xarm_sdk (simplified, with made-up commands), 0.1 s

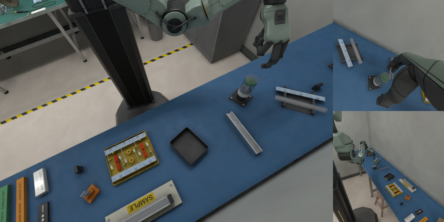R 340 622 239, -11 -3 -99, 99 -8 -11, 90, tips 20 1 149, 31 110 150, 8 110 150, -14 48 80. Camera 736 188 689, -48 2 -88, 22 97 -9
arm.set_servo_cartesian([340.0, 621.6, 239.1, -173.7, 2.5, 85.6])
arm.set_gripper_position(666)
arm.move_thumb(19.7, 0.7, 148.6)
arm.move_index(30.7, 109.9, 150.1)
arm.move_middle(7.8, 110.3, 149.8)
arm.move_ring(-13.7, 48.1, 79.9)

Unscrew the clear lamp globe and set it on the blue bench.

arm.set_servo_cartesian([372.6, 603.0, 219.4, -171.0, 3.6, 84.0])
arm.set_gripper_position(601)
arm.move_thumb(19.8, 5.1, 149.0)
arm.move_index(30.3, 107.5, 150.1)
arm.move_middle(7.8, 108.3, 149.8)
arm.move_ring(-13.7, 48.1, 78.9)
